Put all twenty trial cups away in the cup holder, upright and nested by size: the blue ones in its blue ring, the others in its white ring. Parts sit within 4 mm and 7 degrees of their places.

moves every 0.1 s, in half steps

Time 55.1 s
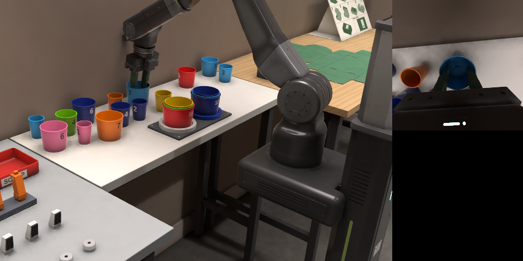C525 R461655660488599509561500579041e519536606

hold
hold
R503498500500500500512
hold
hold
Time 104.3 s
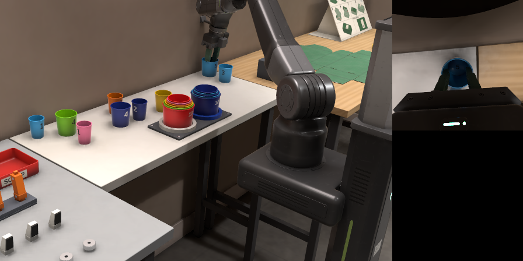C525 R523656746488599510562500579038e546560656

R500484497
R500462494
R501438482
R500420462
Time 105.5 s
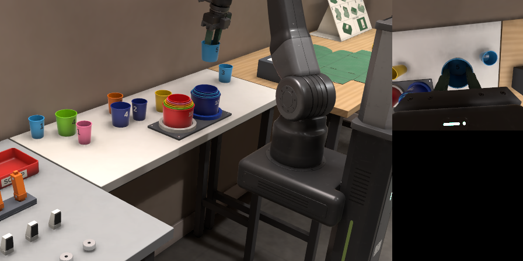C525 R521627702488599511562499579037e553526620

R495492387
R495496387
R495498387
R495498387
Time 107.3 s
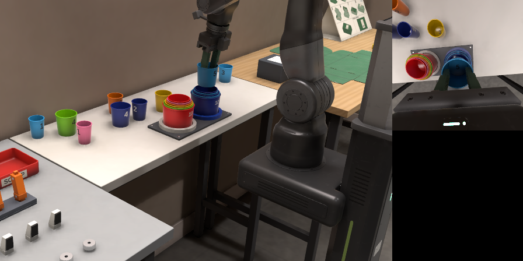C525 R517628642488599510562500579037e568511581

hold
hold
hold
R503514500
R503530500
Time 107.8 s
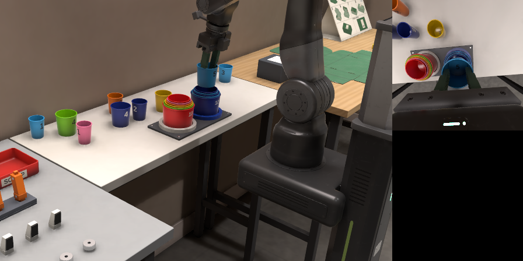C525 R517630643488599510562500579037e567511582

R501540499
R500544500
R501550499
R501552499
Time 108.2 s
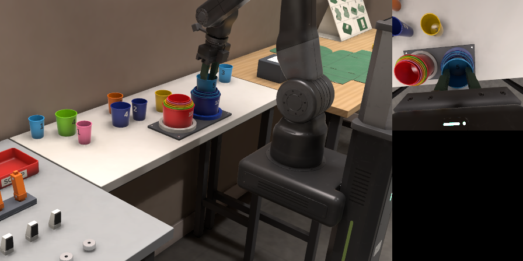C525 R517640643488599510562500579037e561513587

R500544500
R500532500
R501516499
R501504499
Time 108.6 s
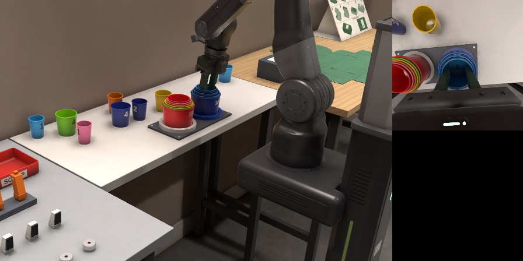C525 R517647643488599510562500579037e555515591

hold
hold
R501500499500500500497
hold
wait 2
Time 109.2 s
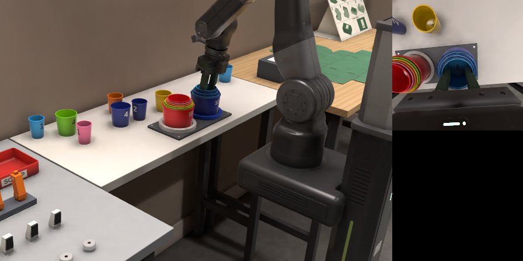C525 R517647643488599510562500579034e556515591

R500500500500498500497
hold
R500498500500500500497
hold
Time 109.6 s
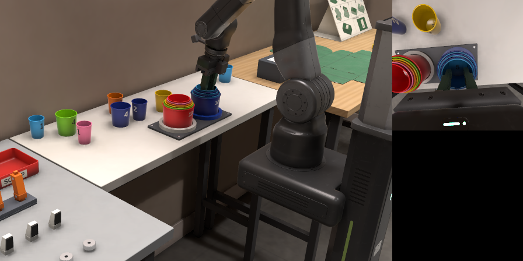C525 R517647643488599510561500579028e555515591

R501500499500500500497
R501500499
R500498500500500500497
R500480500
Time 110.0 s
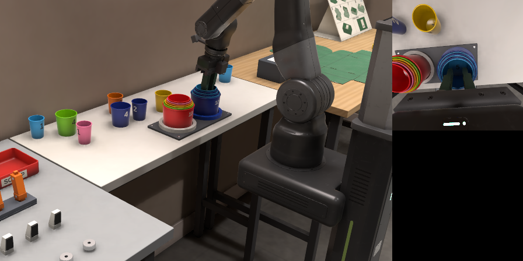C525 R517647643488599510561500579022e555515591

R501458499
R491446495
R477448490
R452466478
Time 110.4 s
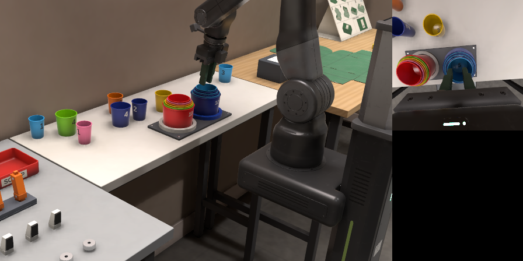C525 R515637642487599510561500579022e562512585

R428486469
R412500463
R406502460
R402504459
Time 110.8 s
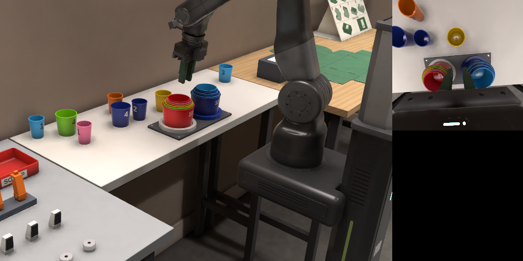C525 R497635634488599510561499579022e555514584

R402504459
R402508459
R403510457
R405514459
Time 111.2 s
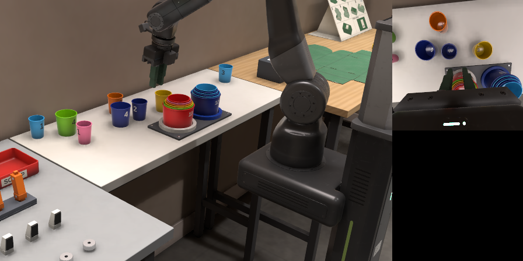C525 R475637625488599510561499579022e541518584

R406518460
R414526464
R426534468
R450536478
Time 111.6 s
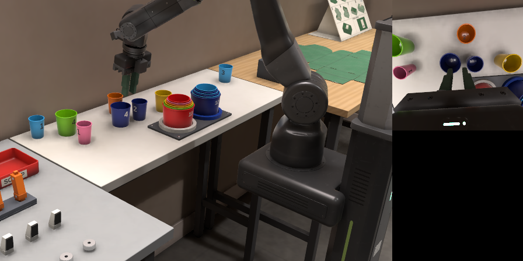C525 R456643617488599510561499579022e527525582

R473534488
R493520496
R501506499
hold
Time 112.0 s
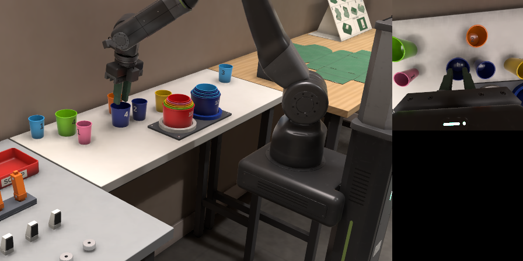C525 R452648616488599510561500579022e522528582

hold
hold
hold
R504498501
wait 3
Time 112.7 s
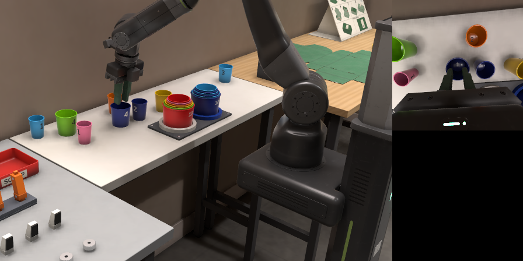C525 R453648616488599510561500579022e522528582

R501514501
R501532501
R503538500
R503530500
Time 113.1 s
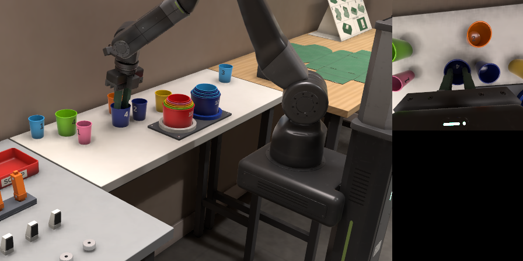C525 R453655616488599510561500579022e519530583

R503516500
hold
hold
hold
R501498501500500500512
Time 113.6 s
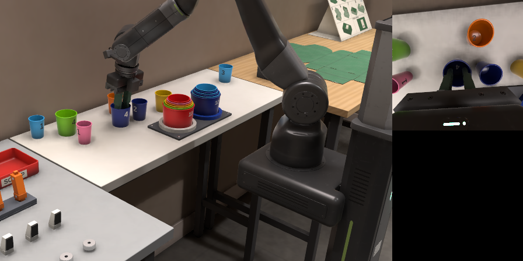C525 R453656616488599510561500579022e517531583

hold
hold
hold
R503486500
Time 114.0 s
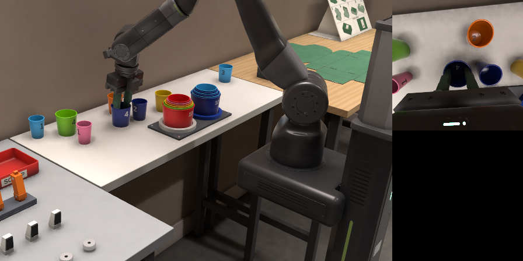C525 R453656616488599510561500579031e517531583

R503464500
R503438500
R503420500
R519420506
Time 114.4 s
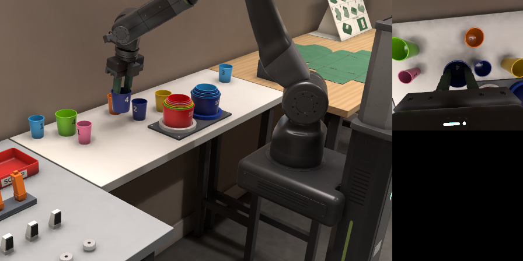C525 R453642616488599510561500579031e524526582

R546430518
R572446528
R589462536
R598472541
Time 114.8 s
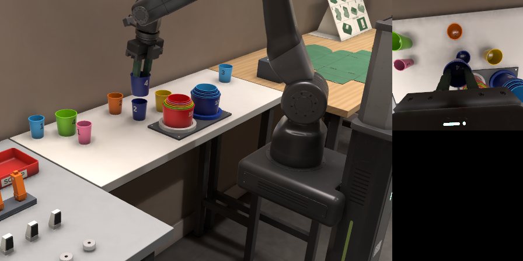C525 R469631623487599510561500579031e539518582

R601480541
R601486541
R602490542
R602492542
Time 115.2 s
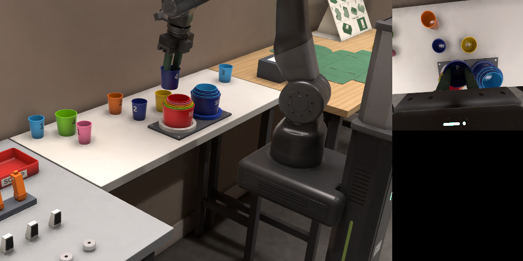C525 R491629632487599510561500579031e554514582

R602494542
R598496538
R591498537
R575498531
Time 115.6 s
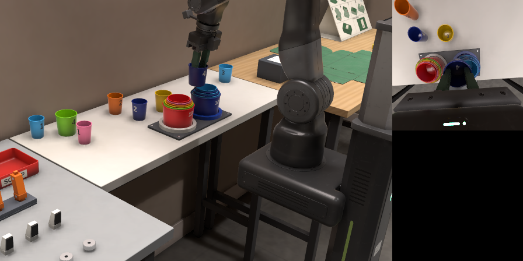C525 R511628640487599510561500579031e566511581

R555498523
R535500513
R514500505
hold
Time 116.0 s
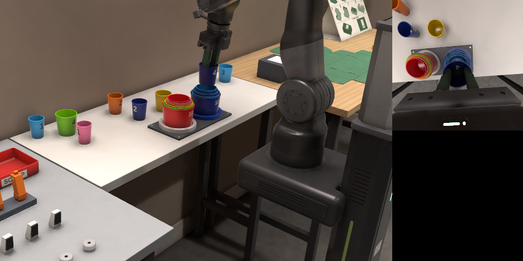C525 R518628643487599510561500579031e569511581

hold
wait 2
R499500499
hold
hold
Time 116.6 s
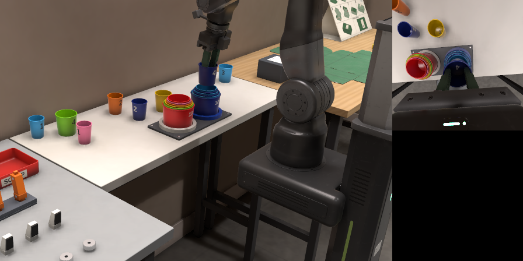C525 R517628643488599510561500579031e569511581

hold
R500514500
R499530501
R499540501
R501542499
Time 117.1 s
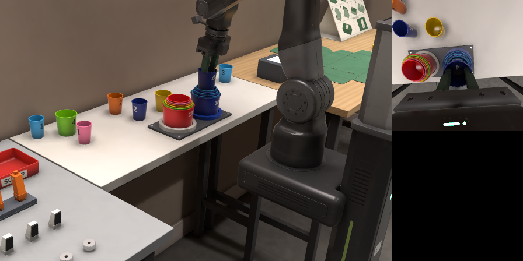C525 R517633643488599510561500579031e565512584

R501546499
R500550497
R499544499
R500532500
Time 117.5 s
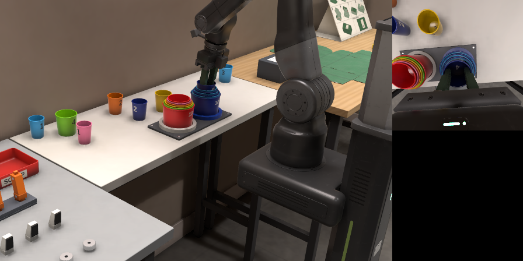C525 R517644643488599510561500579031e558514589

R503518500
hold
hold
hold
R500500500500500500497
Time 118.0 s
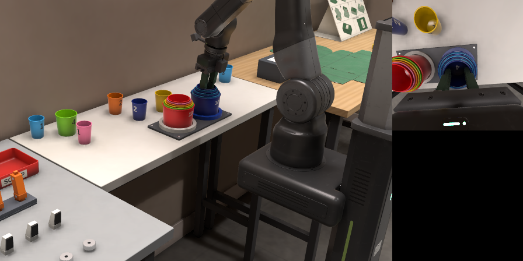C525 R517646643488599510561500579031e556514591

hold
hold
hold
R500500500500500500497
hold
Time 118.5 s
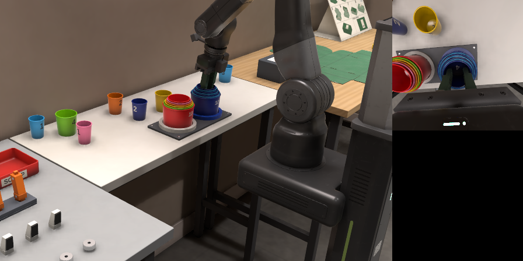C525 R517646643488599510561500579025e556514591

R501498499500500500497
hold
R501486499
R500462500
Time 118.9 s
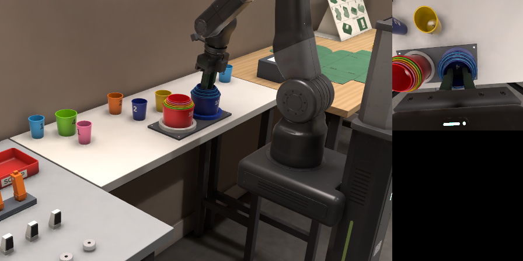C525 R517645643488599510561500579022e557514590

R493446496
R483440489
R458452478
R429472465
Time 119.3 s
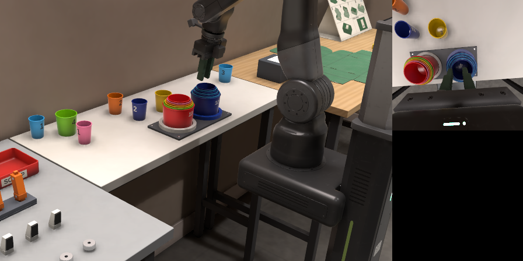C525 R512634640488599510561500579022e563512584

R409490457
R403498452
R402502450499500501500
R399502451
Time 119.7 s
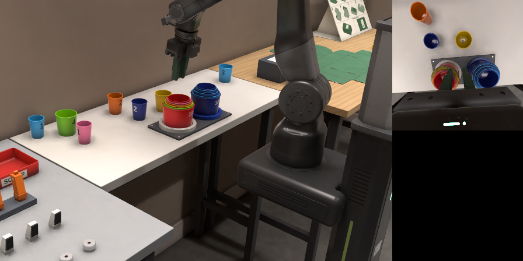C525 R492632631488599510561499579022e554514583

R399502451
R399504451
R400506452
R400506452
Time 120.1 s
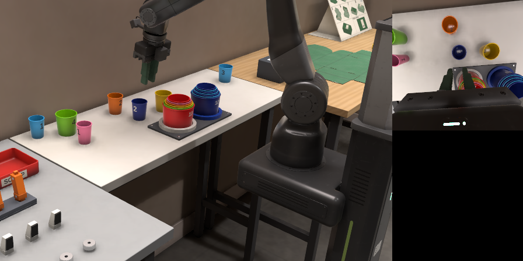C525 R469633620488599510561499579022e541518581

R400506452
R400508452
R403510452
R403512452
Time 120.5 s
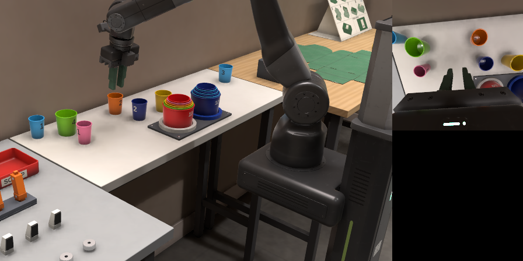C525 R447635610488599510561500579022e526525578

R402516453
R402520453
R410526456
R420534460
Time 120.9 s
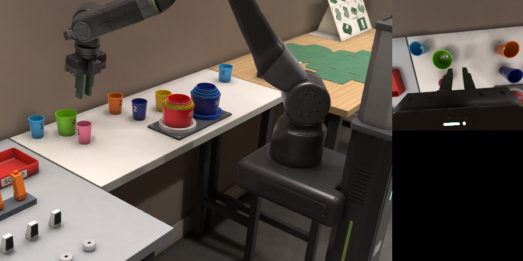C525 R425640600488599510561500579022e510536574

R441536470
R465536484
R487526493
R497510497
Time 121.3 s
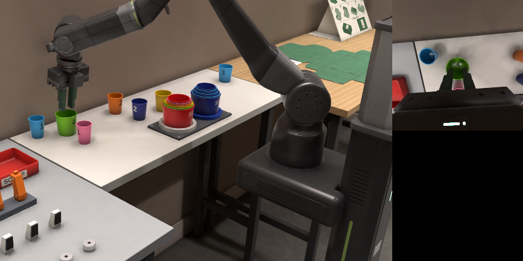C525 R416648595488599510561500579022e502544572

hold
hold
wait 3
R504498501
hold
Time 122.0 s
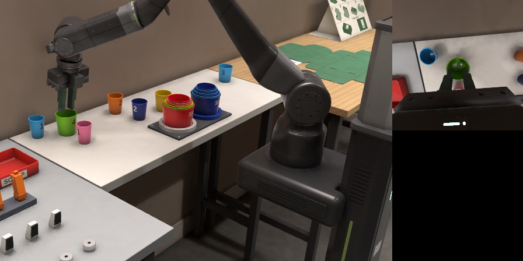C525 R416648595488599510561500579022e502544572

hold
hold
R501516501
R501532501
R501536501
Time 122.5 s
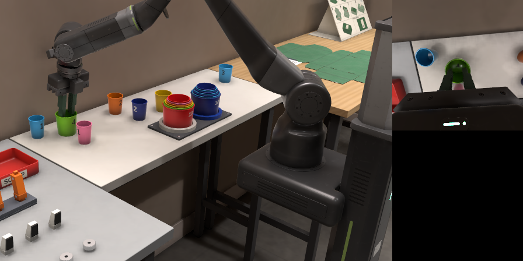C525 R416653595488599510561500579022e500545572

R501528501
R504518501
hold
hold
hold
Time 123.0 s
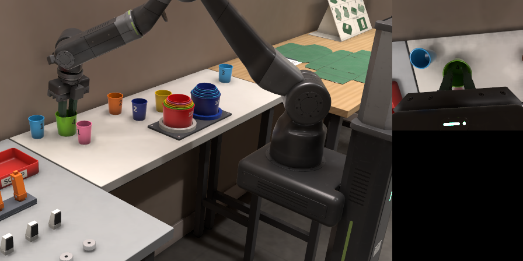C525 R416656596488599510561500579022e499547573

R503498500500500500512
hold
hold
hold
R503494500
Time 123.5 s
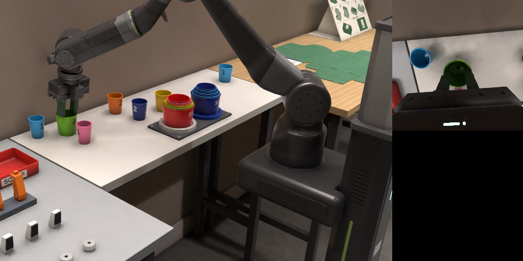C525 R416656595488599510561500579031e499547573

R506474503
R513450504
R536430508
R557424515
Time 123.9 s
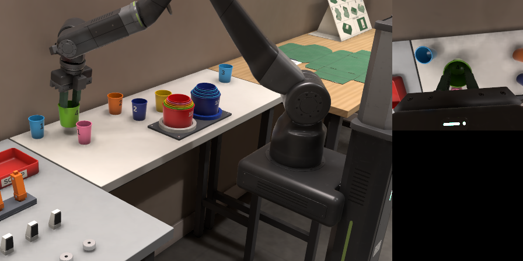C525 R420647596488599510561500579031e504541573

R579430521
R592444524
R602454525
R606464527
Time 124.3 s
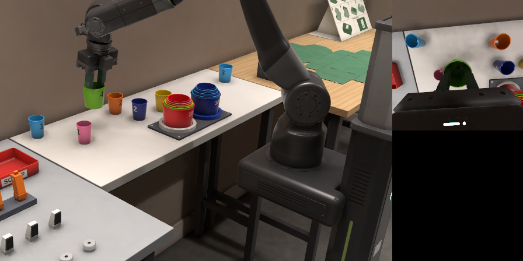C525 R438634601487599510561500579031e522527575

R607474528
R609480529
R610482528
R610486528
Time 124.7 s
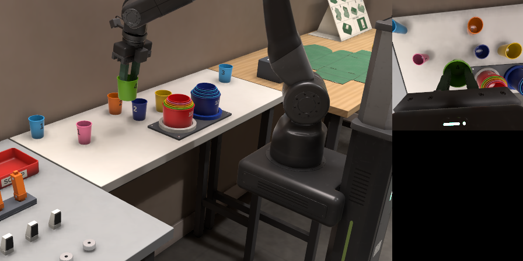C525 R462630607487599509561500579031e540518576

R610490528
R610492528
R603494527
R593496523
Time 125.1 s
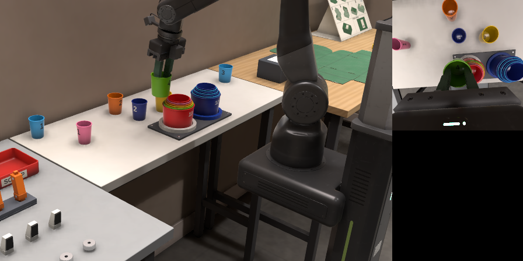C525 R485628613487599509561501579031e558512576

R570498518
R549498512
R526500507
hold
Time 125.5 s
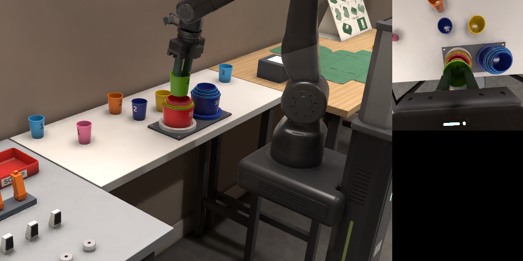C525 R497628616487599509561500579031e566511575

hold
hold
hold
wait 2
R499500499
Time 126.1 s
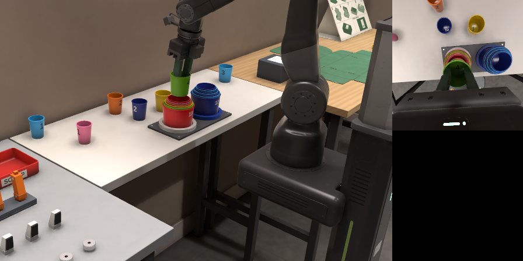C525 R497628616488599510561500579031e566511576

hold
hold
hold
R501514501
R501528501
